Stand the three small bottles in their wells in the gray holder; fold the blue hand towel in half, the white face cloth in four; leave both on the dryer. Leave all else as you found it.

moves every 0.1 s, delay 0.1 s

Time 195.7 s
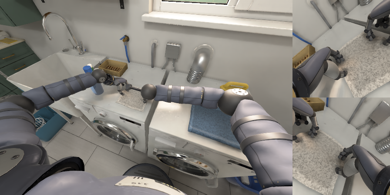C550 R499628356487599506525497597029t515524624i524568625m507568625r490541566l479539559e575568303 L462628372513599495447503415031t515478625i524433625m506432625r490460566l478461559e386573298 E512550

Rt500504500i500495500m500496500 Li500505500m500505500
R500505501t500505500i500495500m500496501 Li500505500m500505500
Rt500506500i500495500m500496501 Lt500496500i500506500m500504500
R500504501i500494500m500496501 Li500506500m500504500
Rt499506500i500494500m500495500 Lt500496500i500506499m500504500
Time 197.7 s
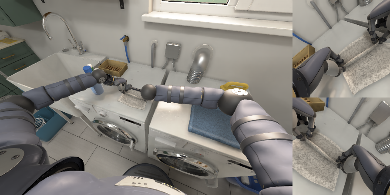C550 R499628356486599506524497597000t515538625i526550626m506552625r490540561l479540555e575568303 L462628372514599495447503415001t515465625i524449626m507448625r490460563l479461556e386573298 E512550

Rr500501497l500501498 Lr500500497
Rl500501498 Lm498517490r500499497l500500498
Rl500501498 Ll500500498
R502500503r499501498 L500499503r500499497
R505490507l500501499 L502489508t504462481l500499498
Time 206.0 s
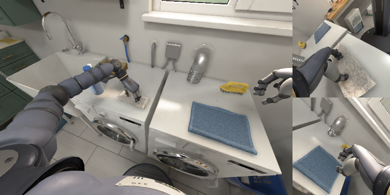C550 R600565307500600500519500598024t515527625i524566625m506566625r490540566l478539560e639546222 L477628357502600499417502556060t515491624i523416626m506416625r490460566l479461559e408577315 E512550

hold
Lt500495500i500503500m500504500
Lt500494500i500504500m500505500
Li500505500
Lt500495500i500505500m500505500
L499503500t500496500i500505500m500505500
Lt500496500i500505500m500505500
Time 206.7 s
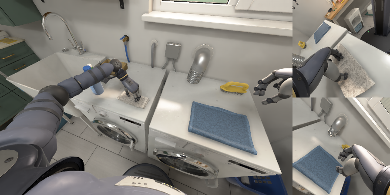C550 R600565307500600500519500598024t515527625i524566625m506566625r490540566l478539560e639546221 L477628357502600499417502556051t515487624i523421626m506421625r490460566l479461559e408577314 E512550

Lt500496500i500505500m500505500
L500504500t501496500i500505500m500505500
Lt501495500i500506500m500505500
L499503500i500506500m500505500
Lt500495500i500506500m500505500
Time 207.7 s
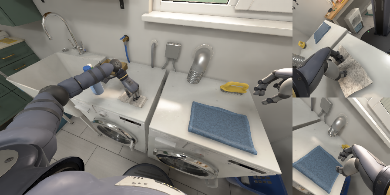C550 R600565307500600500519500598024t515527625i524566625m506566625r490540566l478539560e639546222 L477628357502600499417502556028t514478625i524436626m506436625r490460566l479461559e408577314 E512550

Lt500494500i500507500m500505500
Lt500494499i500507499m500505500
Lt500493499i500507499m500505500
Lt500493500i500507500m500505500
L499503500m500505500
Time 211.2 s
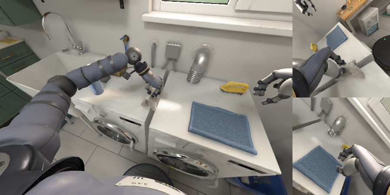C550 R600565306500600500519500598024t515527625i524566625m506566625r490540566l478539560e639546221 L513603338501600499407501537005t513471625i524452625m507451626r490457556l478458551e420570322 E512550

L521500489500498499500
L510500495
hold
L500500500
hold
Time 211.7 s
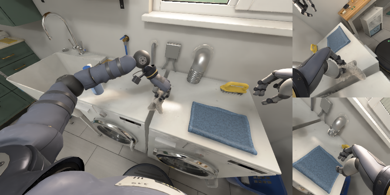C550 R600565306500600500519500598024t515527625i524566625m506566625r490540566l478539560e640546221 L519603335502600499406502535005t513471625i524452625m507451626r490457556l478458551e423570323 E512550

hold
hold
L503509499
L508517498
L514519497
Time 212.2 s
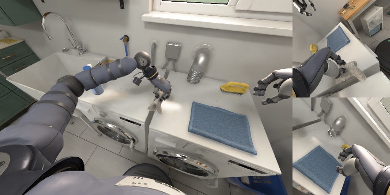C550 R600565306500600500519500598024t515527625i524566625m506566625r490540566l478539560e640546221 L521606334502600499407502536005t513471625i524452625m507451626r490457556l478458551e425572323 E512550

L519517497
L522514496e518504503
L523512496e518503503
L523512496e519505502
L522514495e520506501
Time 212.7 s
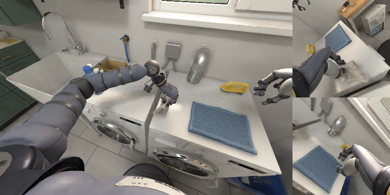C550 R600565306500600500519500598024t515527625i524566625m506566625r490540566l478539560e639546221 L533614333502600499407502536005t513471625i524452625m507451626r490457556l478458551e434575324 E512550

L521515496
L521516496
L521517496
L521515496
L518513497
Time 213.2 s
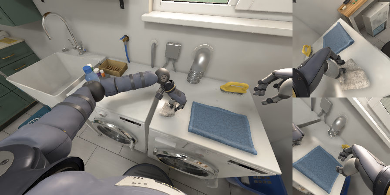C550 R600565306500600500519500598024t515527625i524566625m506566625r490540566l478539560e639546221 L544623330502600499407502536005t513471625i524452625m507451626r490457556l478458551e445579324 E512550

L514510497
L508506498
hold
hold
hold
L501500500t506461484i494515493m497516490r500500501
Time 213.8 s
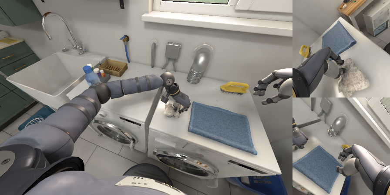C550 R600565306500600500519500598024t515527625i524566625m506566625r490540566l478539560e639546221 L548626330502600499407502535005t513471625i524452625m507451626r490457556l478458551e449581323 E512550

L503500500t504476492i499500499m499503495r500500503l500501501
L504499500t502495498i500486501m499488499r500501505l500501505
L505497500t501502500i500486500m499483500r500502505l501502505
L507491499t502504500i500483500m499485500r500501504
L509483498i498486498m500490500l500500502
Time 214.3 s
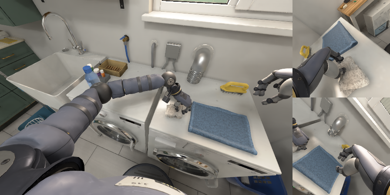C550 R600565306500600500519500598024t515527625i524566625m506566625r490540566l478539560e639546221 L551624329502600499406502535020t515472624i524438626m506435625r490459562l478460556e451580323 E512550

L512473497i499493499m500498500r500500502l500500502
L513466497i499500500r500500502
L510463498t499500500i501503501m500502500r500500502l501500502e510477506
L506465499r500500502
L502473500m500501500
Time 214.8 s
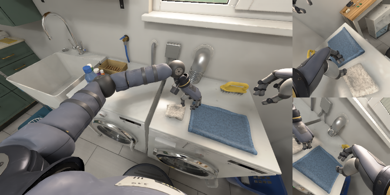C550 R600565306500600500519500598024t515527625i524566625m506566625r490540566l478539560e639546221 L556606329502600499406502535026t515473624i524433626m506433625r490458564l479460558e457570326 E512550

L501481500i500501500r500501501l500501501
L500491499
L500497500
Lr500501501
L500500500
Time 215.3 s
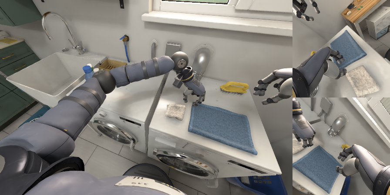C550 R600565306500600500519500598024t515527625i524566625m506566625r490540566l478539560e639546221 L556601328502600499406502535025t515473624i524434626m506434625r490459566l478461560e457567326 E512550

Rt500496500i500504500m500504500 L499499499t500504500i500496500m500496500
Rt500488500i500513500m500513500 L494494494500497500500t500512500i500487500m500487500
Rt500480500i500520500m500520500 L488488489500493500500t500520500i500479500m500480500
Rt500475500i500525500m500525500 L481481483500489500500t500525500i500475500m500475500
Rt500473499i500526500m500526500 L475476477500487500500t500527499i500474499m500474500
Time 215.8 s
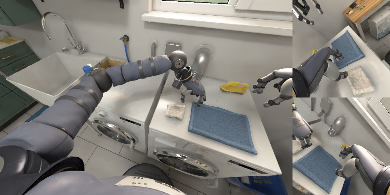C550 R600565306500600500519500598063t515509625i524586626m506586626r490540566l478539560e639546221 L551596324502600500404502526064t515492625i524413626m506414626r490460566l478461560e451565327 E512550

Rt500480498i500520499m500520500 L473473474500485500500t501520498i500481498m500480499
Rt500488498 L473472474499484501500m500488499
L474474476499485501500
L477477478499487501500t500502500
L482482483499490500500
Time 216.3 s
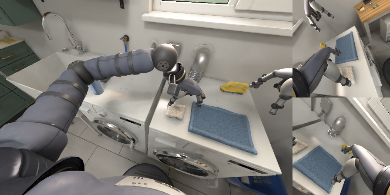C550 R600565306500600500519500598096t515488623i524606624m506606626r490540566l478539560e639546221 L537582310502600500400502499096t515512623i524394624m506394625r490460566l478461560e437556328 E512550

L488488489500494500500
L494494495500497501500
hold
hold
hold
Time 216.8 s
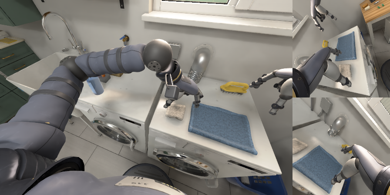C550 R600565306500600500519500598096t515488623i524606624m506606626r490540566l478539560e639546221 L534579307501600500400502493096t515512623i524394624m506394625r490460566l478461560e435554328 E512550

hold
hold
hold
hold
hold
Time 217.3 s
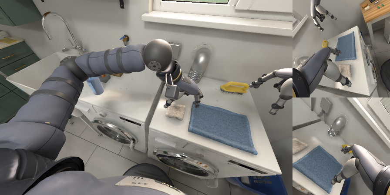C550 R600565306500600500519500598096t515488623i524606624m506606626r490540566l478539560e639546221 L534579307501600500400501493096t515512623i524394624m506394625r490460566l478461560e435554328 E512550

hold
hold
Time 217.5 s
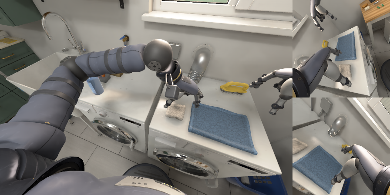C550 R600565306500600500519500598096t515488623i524606624m506606626r490540566l478539560e639546221 L534579307501600500400501493096t515512623i524394624m506394625r490460566l478461560e435554328 E512550

hold
hold
hold
hold
hold
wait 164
done
